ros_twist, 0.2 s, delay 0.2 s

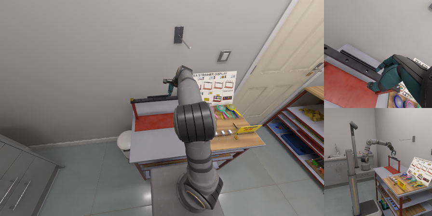R 555 25 1103, -6 26 -96, 98 -15 -10, 22, tips 13 15 105, 13 62 105, 5 36 62. Base. Head -8 47. Camera 19 148 1553, 67 -9 -73, -14 -99 0

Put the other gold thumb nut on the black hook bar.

twist: {linear: {x: -0.116, y: -0.257, z: -0.043}, angular: {x: 0.17, y: -0.07, z: -0.35}}
gripper: {position: 0.019}
thumb: {thumb_x: 0.000, thumb_y: 0.000, thumb_z: 0.000}
index: {index_x: 0.000, index_y: 0.000, index_z: 0.000}
middle: {middle_x: 0.000, middle_y: 0.000, middle_z: 0.000}
cmd_vel: {linear: {x: 0.000, y: 0.000}, angular: {z: 0.00}}
head: {pan: 0.00, tilt: 0.00}
